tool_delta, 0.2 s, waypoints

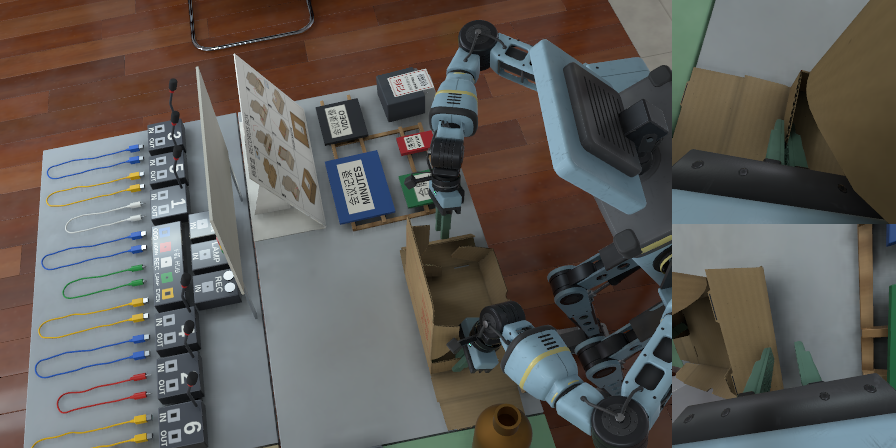R 106 1574 1007, -8 89 -45, -23 42 88, 30. L 114 1606 664, -42 91 -8, -19 0 98, 2. Base. Camera 2407, -8 83 55, 99 10 0

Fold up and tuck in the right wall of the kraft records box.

R502485496507500500512 L492501513499497501498 B500500500
